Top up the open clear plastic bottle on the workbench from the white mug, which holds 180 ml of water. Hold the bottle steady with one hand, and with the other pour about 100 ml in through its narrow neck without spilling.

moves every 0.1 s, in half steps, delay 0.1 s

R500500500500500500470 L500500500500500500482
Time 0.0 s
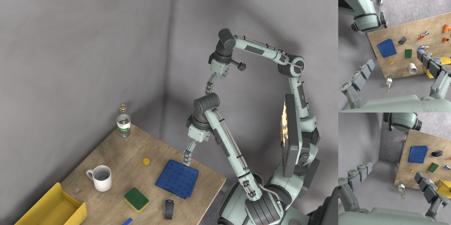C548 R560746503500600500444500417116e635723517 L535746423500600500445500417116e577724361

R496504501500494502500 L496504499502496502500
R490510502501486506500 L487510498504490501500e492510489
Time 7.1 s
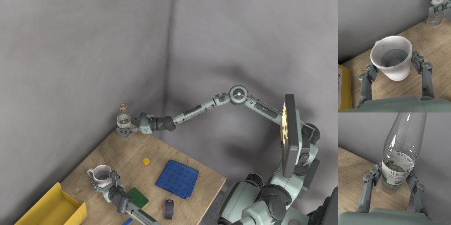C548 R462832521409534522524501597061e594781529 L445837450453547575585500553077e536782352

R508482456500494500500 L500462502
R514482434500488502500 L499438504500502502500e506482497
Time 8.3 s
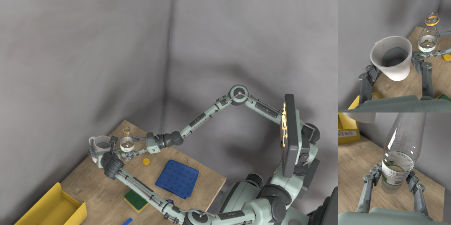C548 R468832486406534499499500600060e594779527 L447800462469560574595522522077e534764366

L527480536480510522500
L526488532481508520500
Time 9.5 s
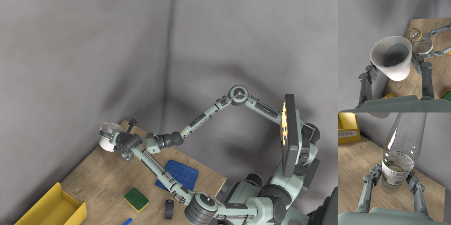C548 R468832486406534499499500600060e594779527 L455795474461567563588547504077e538753373

hold
hold
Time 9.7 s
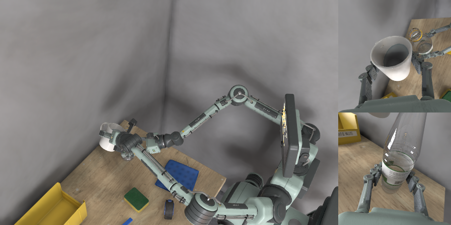C548 R468832486406534499499500600060e594779527 L455795474461567563588547504077e538753373

hold
hold
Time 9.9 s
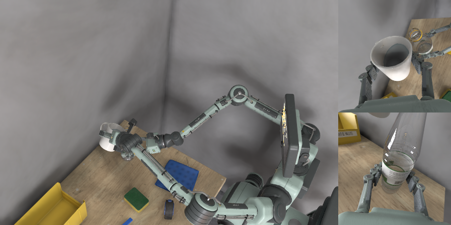C548 R468832486406534499499500600060e594779527 L455795474461567563588547504077e538753373

hold
L502496502498500502500
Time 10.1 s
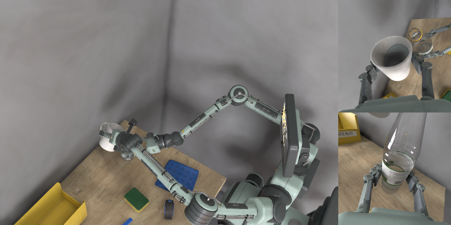C548 R468832486406534499499500600060e594779527 L455795474461567563588547504077e538753373

L505496503495500505500
L507494507493502507500
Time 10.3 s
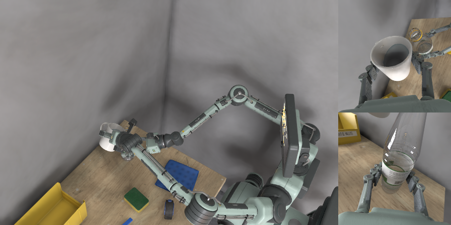C548 R468832486406534499499500600060e594779527 L455795474461567562588548504077e538753373

L508494511492504510500
L508494513492506510500
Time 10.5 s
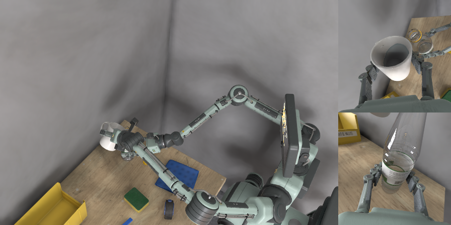C548 R468832486406534499499500600060e594780527 L456795474459568561586550502077e538751374

L508492513492504510500
L508492509493504507500
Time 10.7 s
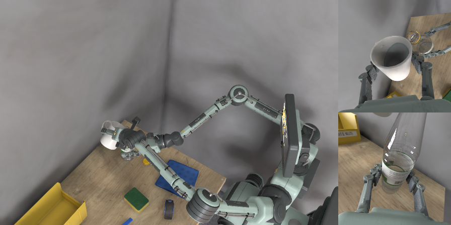C548 R468832486406534499499500600060e594779527 L457794476458569559585553498077e539750375

L507494507495502507500
L505494505493502507500
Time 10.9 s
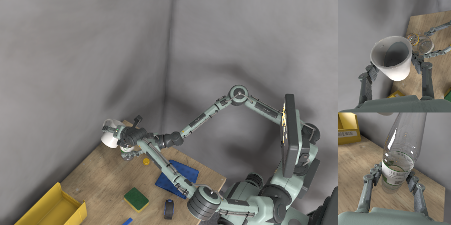C548 R468832486406534499499500600060e594780527 L458794477457569558583556496077e539749377

L505490505490504510500e501496506
L503488504488504512500e498500502
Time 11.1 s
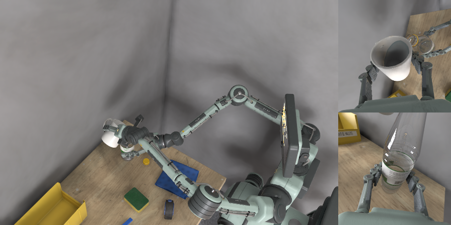C548 R468832486406534499499500600060e594779527 L458794478455569557581558494077e540747378

L500492500490502514500e498502500
L500494500490502514500e500502500
